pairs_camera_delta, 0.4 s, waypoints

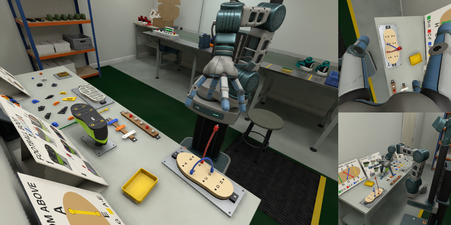R 158 -27 606, -10 97 22, -99 -10 2, 160, tips 0 -93 157, 124 0 139, 0 93 157, -124 0 138. Base. Camera 609, 7 -82 -57

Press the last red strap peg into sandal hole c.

position x=+0 y=+32 z=-6 grip=-34 thumb thumb_x=+0 thumb_y=+22 thumb_z=+0 index index_x=+1 index_y=+0 index_z=+0 middle middle_x=+0 middle_y=-21 middle_z=+1 ring ring_x=+0 ring_y=+0 ring_z=+0 | base forward=+0 left=+0 turn_left=+0.0
